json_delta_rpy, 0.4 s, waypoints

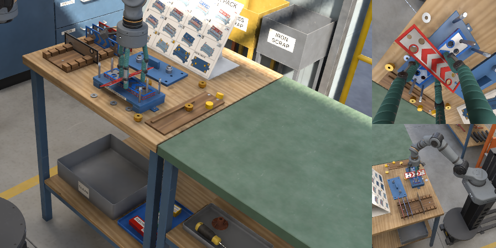R 496 -350 923, 0 0 -100, 0 100 0, 72. Base. Camera -554 -1477 1812, 64 52 -57, 68 -73 10

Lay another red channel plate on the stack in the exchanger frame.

{"arm": {"position": {"x": -0.2, "y": -8.7, "z": -1.3}, "rotation": {"roll": 0.1, "pitch": 0.1, "yaw": 0.0}, "grip": 0.66}, "base": {"forward": 0.5, "left": 0.0, "turn_left": 0.0}}
